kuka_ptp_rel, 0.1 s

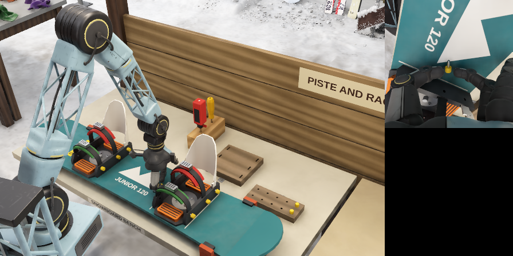R joints 23 27 2 133 -3 21 -28, 489 -162 65, -1 0 -100, 99 17 -1, 20, tips 0 -23 158, 30 124 158, 0 20 160, -30 125 157. Torso joints 545. Base. Camera -652 -810 1239, 75 33 -58, 36 -93 -6

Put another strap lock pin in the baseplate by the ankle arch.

PTP_REL {A1 -0.04, A2 0.36, A3 -0.04, A4 0.03, A5 -0.04, A6 -0.39, A7 0.03}
GRIP(20.0)
